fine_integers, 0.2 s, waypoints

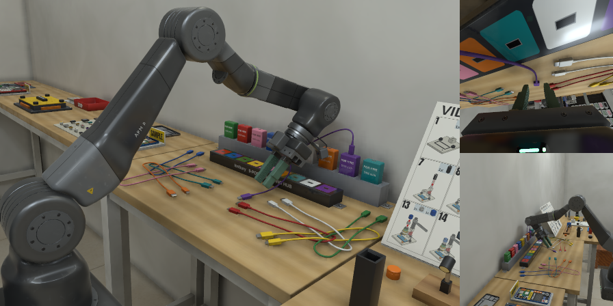R 548 -71 43, -61 20 -77, -31 -95 0, 30. Base. Camera -130 -672 385, 65 70 -29, 74 -67 4
54814,-7146,4296,-28219,4483,10269,3014,0,0,0

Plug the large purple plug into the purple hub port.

54814,-7146,4096,-28236,4427,10188,3014,45,49,8
